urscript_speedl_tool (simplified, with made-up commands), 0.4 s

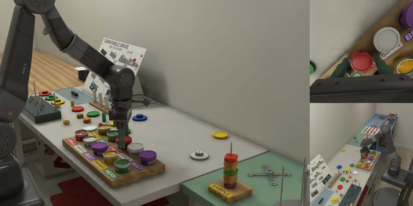R -120 576 1358, 0 100 0, -8 0 -100, 71. Base. Camera 629, -1 31 95, 100 2 0

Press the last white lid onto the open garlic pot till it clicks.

speedl(in_tool([-0.001, -0.002, -0.045, 0.00, 0.00, 0.00]), a=5)
rq_move(83)
set_base([0.000, 0.000, 0.000])
